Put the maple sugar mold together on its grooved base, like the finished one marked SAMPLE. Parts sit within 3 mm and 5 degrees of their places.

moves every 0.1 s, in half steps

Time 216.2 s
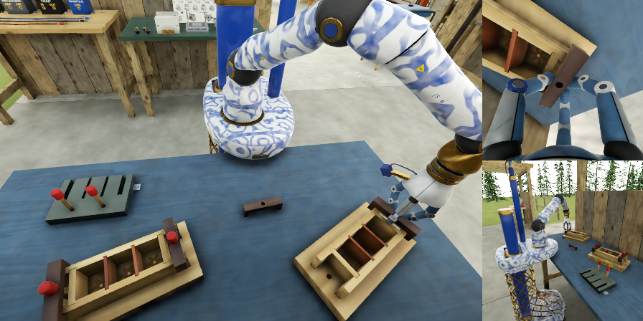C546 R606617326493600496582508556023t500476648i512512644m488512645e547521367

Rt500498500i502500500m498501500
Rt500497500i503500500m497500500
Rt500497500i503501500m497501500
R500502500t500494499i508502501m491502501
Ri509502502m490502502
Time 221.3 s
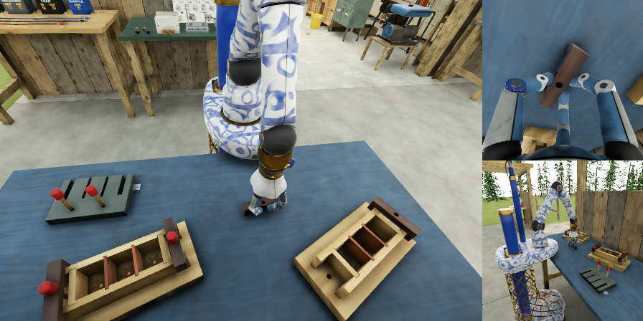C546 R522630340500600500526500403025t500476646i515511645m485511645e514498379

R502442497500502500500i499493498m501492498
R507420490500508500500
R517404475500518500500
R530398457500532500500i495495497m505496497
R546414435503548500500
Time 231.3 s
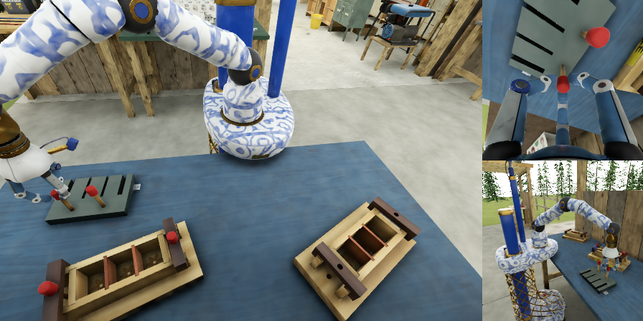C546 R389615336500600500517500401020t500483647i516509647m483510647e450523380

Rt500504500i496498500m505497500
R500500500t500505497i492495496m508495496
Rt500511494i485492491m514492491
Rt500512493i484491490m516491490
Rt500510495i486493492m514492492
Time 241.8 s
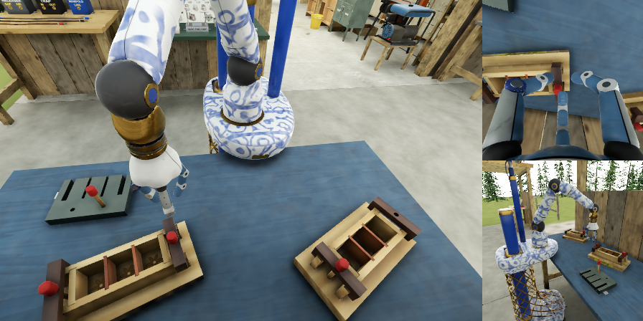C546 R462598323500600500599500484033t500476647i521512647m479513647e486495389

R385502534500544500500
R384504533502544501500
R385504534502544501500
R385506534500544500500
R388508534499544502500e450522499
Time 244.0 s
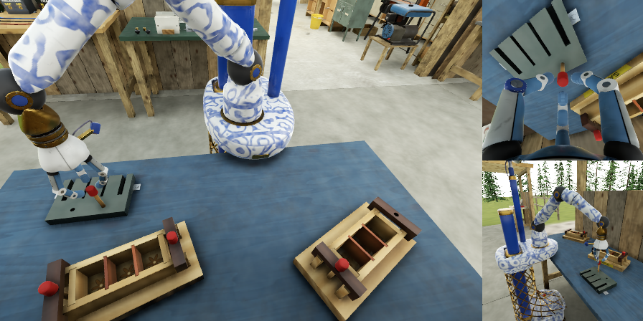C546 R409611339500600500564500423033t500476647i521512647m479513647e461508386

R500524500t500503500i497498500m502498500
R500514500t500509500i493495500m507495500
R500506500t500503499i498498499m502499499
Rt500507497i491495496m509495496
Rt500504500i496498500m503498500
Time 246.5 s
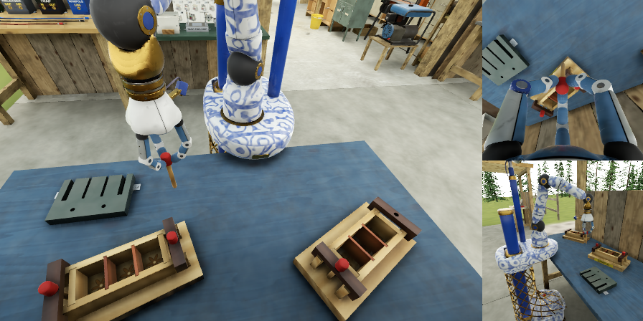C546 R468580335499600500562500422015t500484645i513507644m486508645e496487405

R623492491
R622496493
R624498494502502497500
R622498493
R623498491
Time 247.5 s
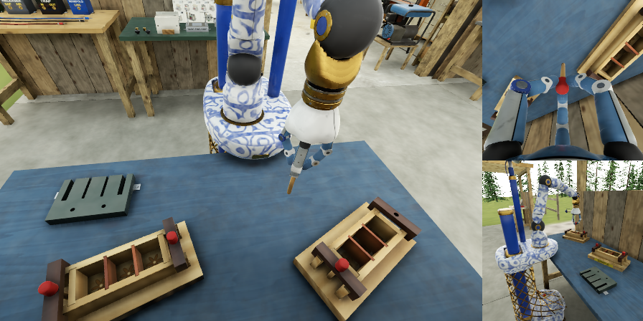C546 R536578331499600501559501419015t500484645i513507644m486508645e509487401

R623502491
R622500493500502497500e527522448
R622500493
R621502492
R622502493500502497500
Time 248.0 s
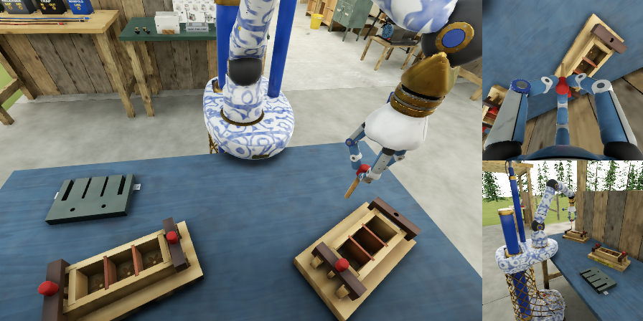C546 R570578328499600501558502419015t500484645i513507644m486508645e518494386

R622500493
R618502492i484493491
R605510493498502499500
R587520495
R554532496
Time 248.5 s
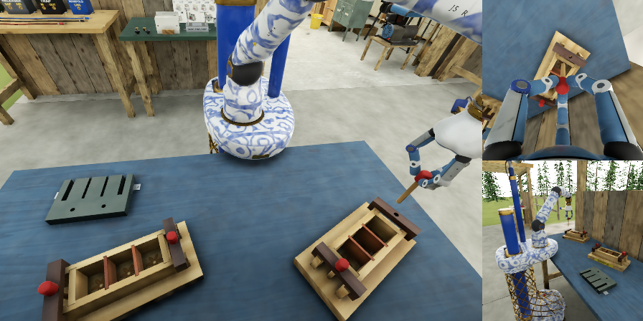C546 R600580326500600502557502418015t500484645i513507644m486508645e537507375

R527540497
R510536497
R501526498
R500514500
hold
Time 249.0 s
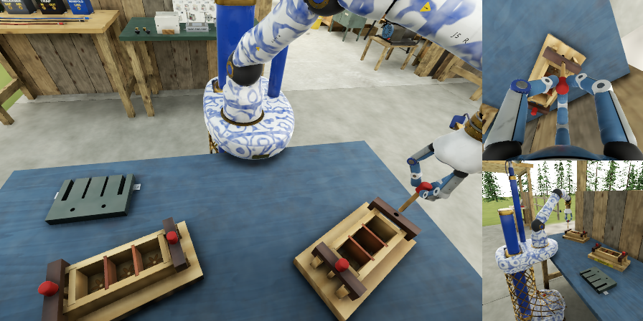C546 R604588326500600501557501418015t500484645i513507644m486508645e540510373

hold
hold
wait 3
R500508500500500503500
R503518500499500504500
R503522500
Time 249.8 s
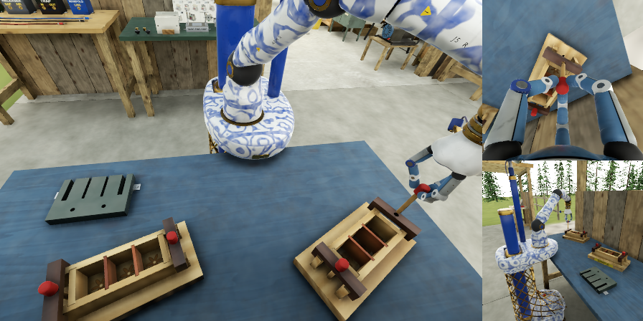C546 R604591326499600501557501418015t500484645i513507644m486508645e541511372

R500522500499500502500
R498530499
R500542500
R500550500
R498550499
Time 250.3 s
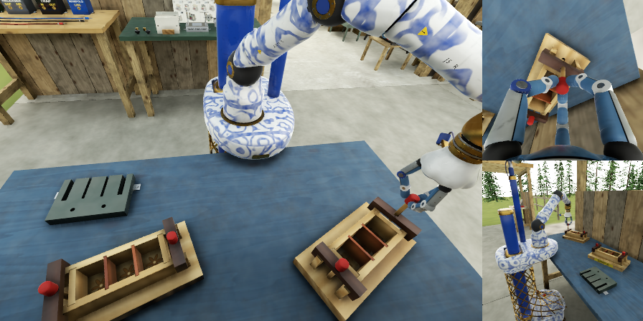C546 R604601326498600500557502418015t500484645i513507644m486508645e542514370

R498540499
R499528502
hold
R500502500
hold
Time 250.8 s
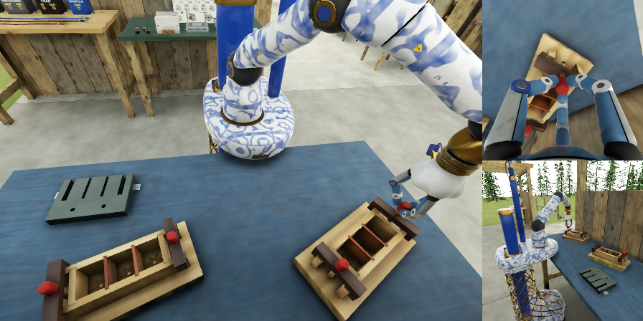C546 R604607326498600500557502418015t500484645i513507644m486508645e543516369

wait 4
R500506500502500501500
R500514500
R501518498
R500516500e497510490
R500514500e497508490
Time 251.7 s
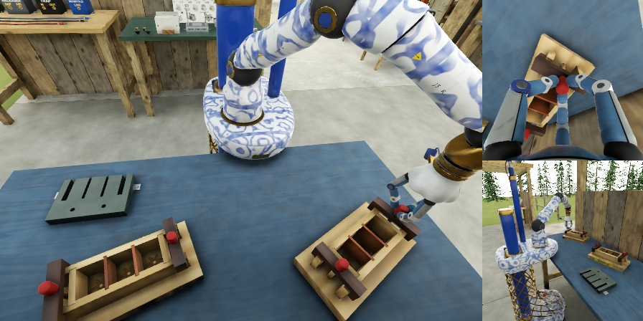C546 R604611326497600501557502418015t500484645i513507644m486508645e544518368

R500512500
R500508500
hold
hold
hold
hold
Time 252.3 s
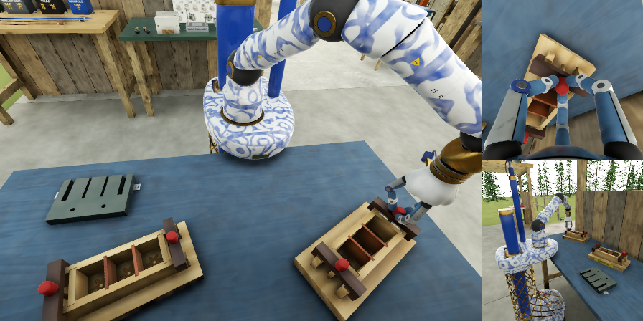C546 R604613325497600501557502418015t500484645i513507644m486508645e544519367

R500502500t500506497i492497496m509496495
Rt500501500i499500500m501500500
R500502500t500499500i501500500m499500500
Rt500498500i501501500m499501500
hold
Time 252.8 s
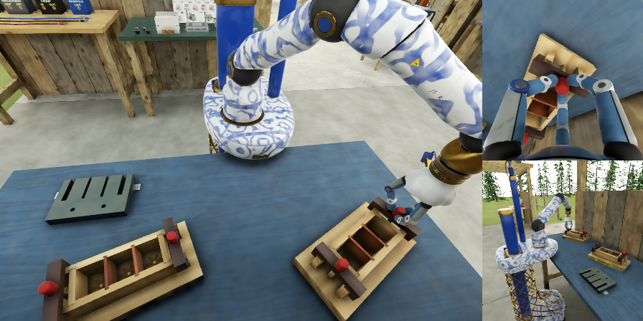C546 R604613325497600501557502418019t500482645i515508645m484509645e544519367

hold
hold
R500488500t500498500i502501500m498501500
R499472502t500495501i505503501m495503501
R499452504t500494501i506503501m495503501
R500440507t500495501i505503501m496503501
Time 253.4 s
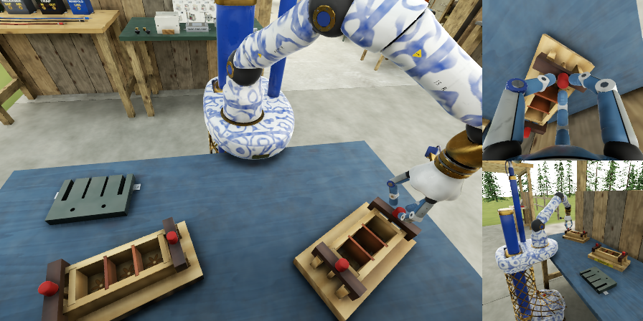C546 R604607326497600501557502418028t500478646i519511645m481511646e543517368

R498436523i504502501m497502501
R496438544t500496501i504502501m497502501
R497446567t500491501i508505501m492504501
R495456580t500486500i512507500m488507500
R494464574t500485500i513508500m486508500
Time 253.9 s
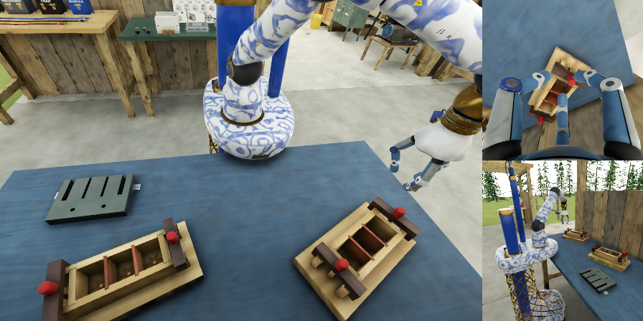C546 R603592340498600500557502418048t500467647i527516647m473516647e538505379

R496470561i510506500
R499480543
R498488528m498501500
R498494513
hold
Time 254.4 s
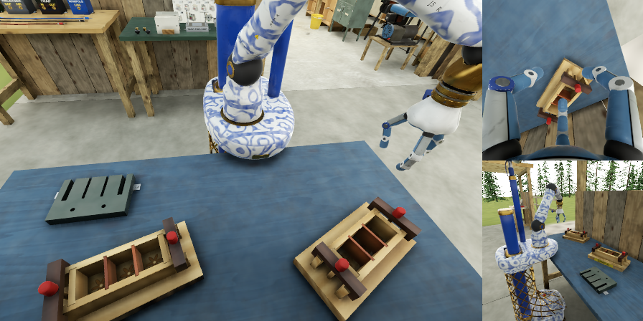C546 R602587351498600501557502418069t500457647i537521647m463521647e536499385

hold
hold
hold
hold
hold
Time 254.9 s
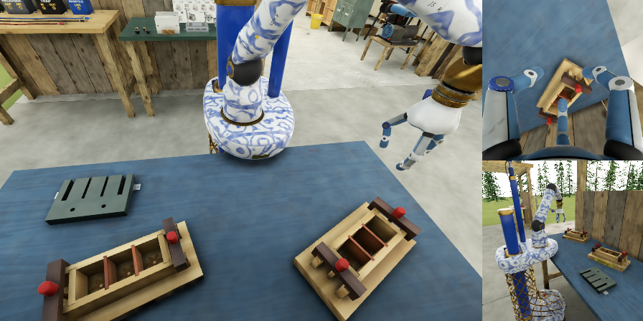C546 R603587351497600501557502418069t500457647i537521647m463521647e536499385

hold
R500500500
hold
hold
hold
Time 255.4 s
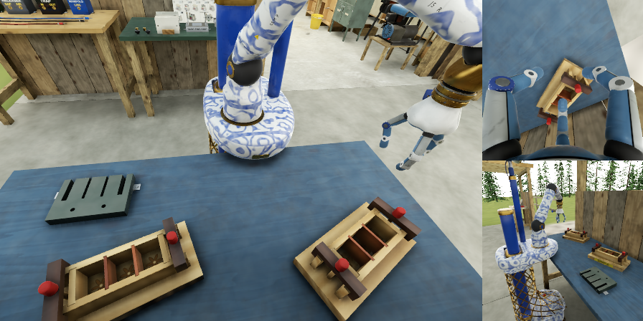C546 R603587351497600501557502418069t500457647i537521647m463521647e536499385

done
